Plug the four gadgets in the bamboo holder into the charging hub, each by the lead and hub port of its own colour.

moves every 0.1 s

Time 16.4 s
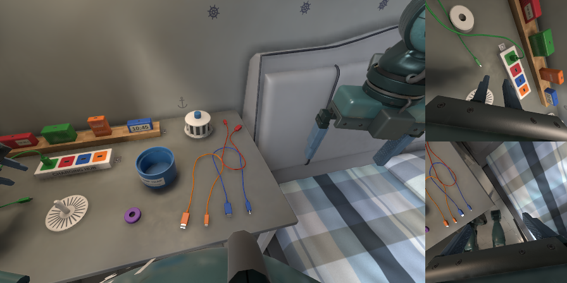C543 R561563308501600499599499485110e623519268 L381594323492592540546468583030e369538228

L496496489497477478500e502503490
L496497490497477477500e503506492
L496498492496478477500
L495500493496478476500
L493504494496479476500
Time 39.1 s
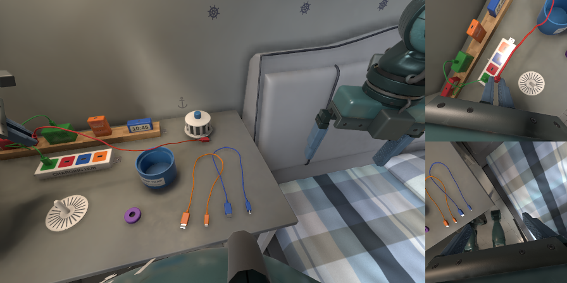C543 R561563308501600499599499485110e623520268 L392578337507593536552527419011e367530245

L444503507506473490500e501496484
L445504511507473489500e500500490
L445505515508473489500
L446508519509473488500
L448510523510474488500
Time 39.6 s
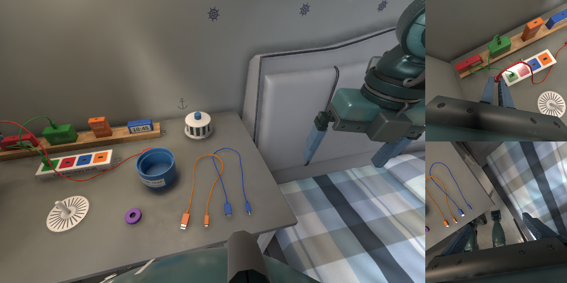C543 R561564308501600499599499485110e623520268 L359582345504585552591519463011e367530242

L451510530510475488500
L457511535510476488500
L465513537509479489500
L474512537508484491500
L485509529506489494500
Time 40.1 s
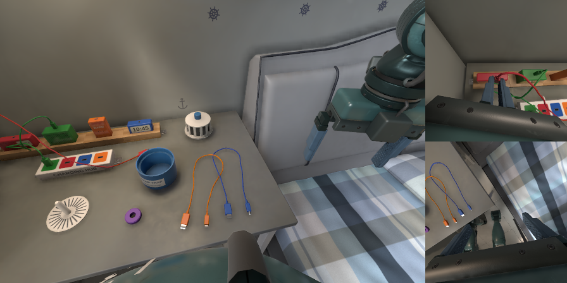C543 R561564308501600499599499485110e623520268 L340588363498576565600502501011e368535256

L493506520503494496500
L498503510
L500501504501499500500
hold
L501500500500500500500
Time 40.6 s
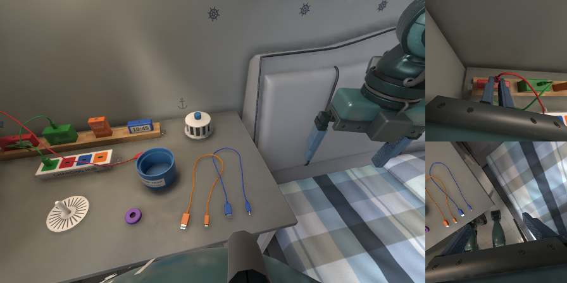C543 R561564308501600499599499485110e623520268 L338589367496574567600500505011e369537261

hold
L501500500
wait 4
L500504500
L500510501499500499500
L500516502
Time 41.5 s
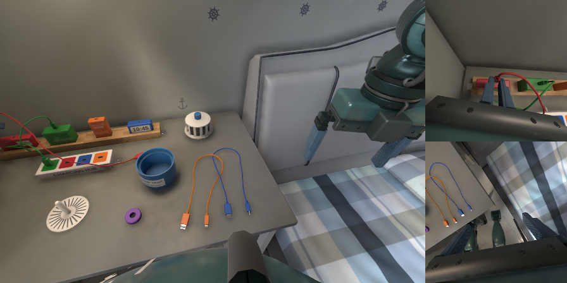C543 R561564308501600499599499485110e623520268 L339591367497575566600499505011e369537262

L500518502
L500516501
L500512500
L500506500
hold
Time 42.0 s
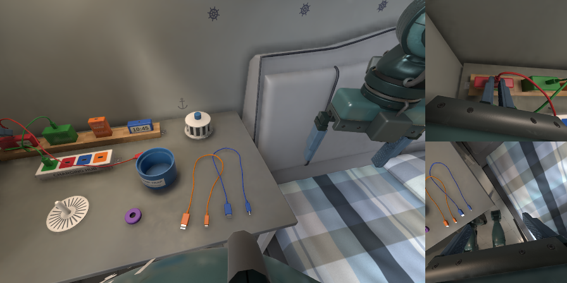C543 R561564308501600499599499485110e623520268 L339598367497575566600499505011e369539264

hold
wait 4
L500503500500500499500
L500506500
L500507499499500499500
L501506498498501500500
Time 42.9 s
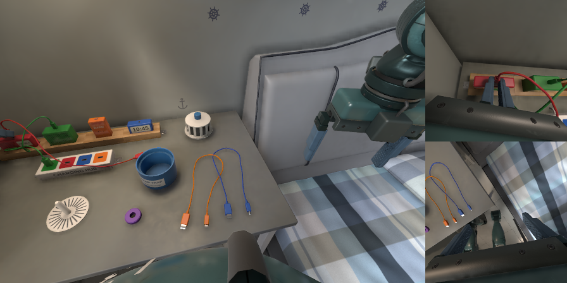C543 R561564308501600499599499485110e623520268 L339600367498575566600498505011e369539265

L502509497497501500500
L502514496496501500500
L503517495
L503519495495502500500
L503519495494502499500
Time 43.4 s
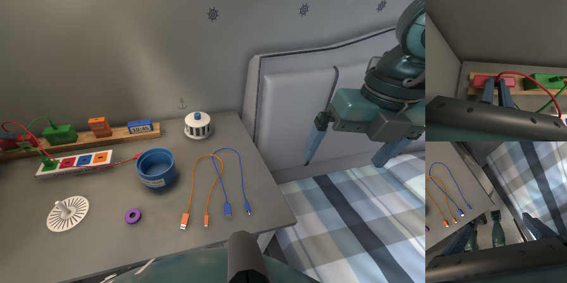C543 R561564308500600499599499485110e622520268 L338602367498575566600499504011e369540265

hold
hold
hold
L502510498496500499500
L500505500498500499500
L500503501499500499500
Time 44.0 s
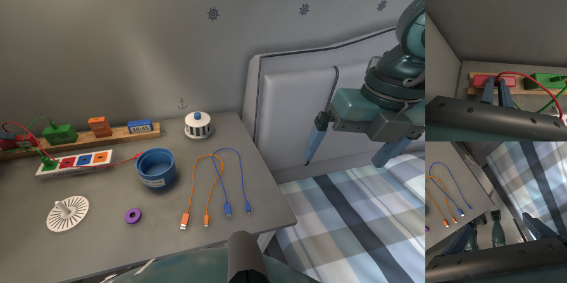C543 R561564308501600499599499485110e623520268 L339602367498575566600499504011e369540265

L499501502500499499500
hold
hold
hold
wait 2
L500500500500500500513
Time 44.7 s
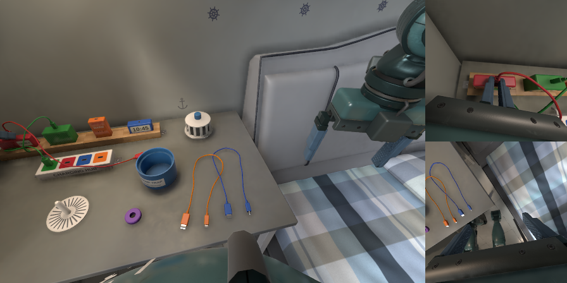C543 R561564308501600499599499485110e623520268 L339602367498575566600498505011e370540265

hold
hold
hold
hold
hold
L500495495
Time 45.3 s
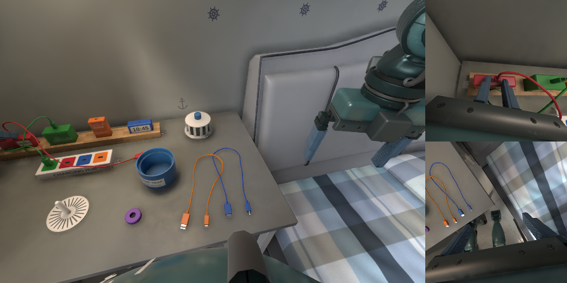C543 R561564308501600499599499485110e623520268 L339602367498575566600498505024e370540265

L500489491
L500483486
L502480485500501501500
L503472492502506506500
L505465502504512511500e498497488
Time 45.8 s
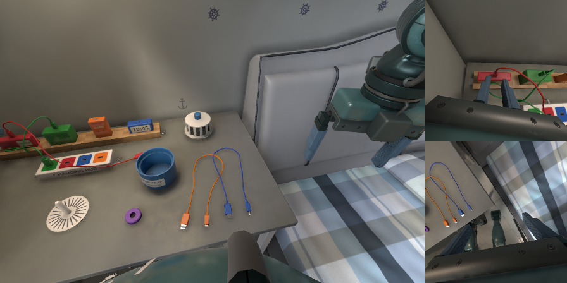C543 R561564308501600499599499485110e623520268 L339590362497574568600504500024e368535257

L511463510506518516500e499500492
L517464512508523519500
L522468511509525521500
L524475510510525521500
L527481510510525520500
